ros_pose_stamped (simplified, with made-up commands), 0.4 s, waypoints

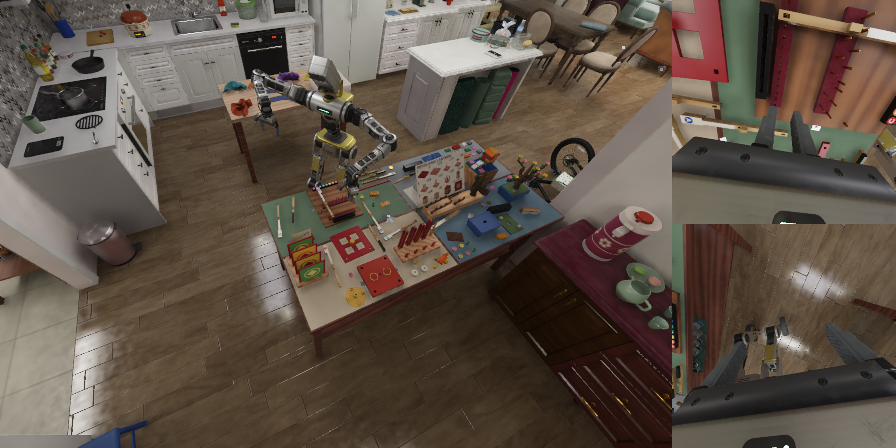R 349 -271 284, 0 0 -100, 0 -100 0, 110. L 451 401 130, 1 0 -100, -62 -79 -1, 21. Base. Camera 1502 895 1407, -52 -29 -80, -52 86 3
right_pose: {position: {x: 0.3494, y: -0.2705, z: 0.2844}, orientation: {x: -1.000, y: 0.001, z: -0.002, w: 0.001}}
right_gripper: {position: 0.1100}
left_pose: {position: {x: 0.4506, y: 0.4014, z: 0.1305}, orientation: {x: -0.945, y: 0.326, z: -0.003, w: 0.003}}
left_gripper: {position: 0.0207}
base: {forward: 0.0000, left: 0.0000, turn_left: 0.000}

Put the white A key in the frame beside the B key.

right_pose: {position: {x: 0.3494, y: -0.2705, z: 0.2845}, orientation: {x: -1.000, y: -0.005, z: -0.002, w: 0.001}}
left_pose: {position: {x: 0.4289, y: 0.4436, z: 0.1292}, orientation: {x: -0.817, y: 0.577, z: 0.000, w: 0.002}}
base: {forward: 0.0000, left: 0.0001, turn_left: 0.000}
